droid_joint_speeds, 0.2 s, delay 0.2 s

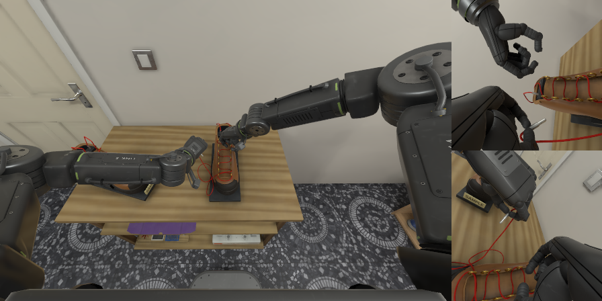R joints 108 20 -133 95 86 -21 30, 540 -15 238, -2 -4 -100, 62 78 -4, 7, tips 14 26 90, 15 53 91, 5 37 62, -8 34 55, -18 33 50. L joints 75 45 -105 121 -1 -62 60, 532 104 237, 56 21 -80, -70 64 -32, 0, tips 15 -32 90, 16 -45 92, 5 -37 55, -8 -36 48, -18 -35 44. Torso joints 853. Base. Head 0 50. Camera 132 1 719, 64 0 -77, 0 -100 0

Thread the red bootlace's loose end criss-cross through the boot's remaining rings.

[-0.61, 0.31, 0.56, 0.20, -1.27, -0.51, 1.09, 0.92, 0.000, 0.000, 0.000, 0.000, 0.000, 0.000, 0.000, 0.000, 0.000, 0.000, 0.000, 0.000, 0.000, 0.000, 0.000, -0.11, 0.00, 0.20, -0.14, 0.43, 0.08, 0.33, 1.00, 0.000, 0.000, 0.000, 0.000, 0.000, 0.000, 0.000, 0.000, 0.000, 0.000, 0.000, 0.000, 0.000, 0.000, 0.000, 0.000, 0.000, 0.000, 0.00, 0.00, 0.00]
